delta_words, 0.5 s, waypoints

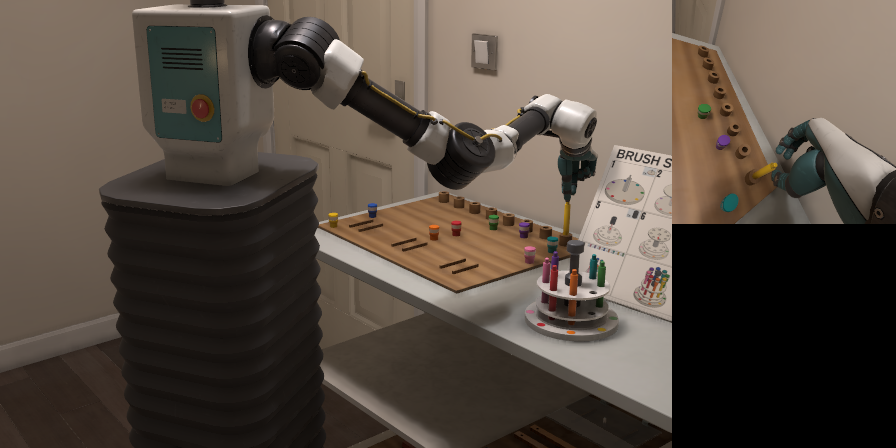R 495 559 1825, 3 99 10, 34 -10 94, 23, tips 14 28 124, 24 66 126, 6 66 125, -10 40 66, -22 39 60. Base. Camera 691, -1 32 95, 100 3 0

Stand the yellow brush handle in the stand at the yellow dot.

R right 1 down 29 near 1 tipaway 0t500500500i500500500m500500500r500500500l501500499 B500500500
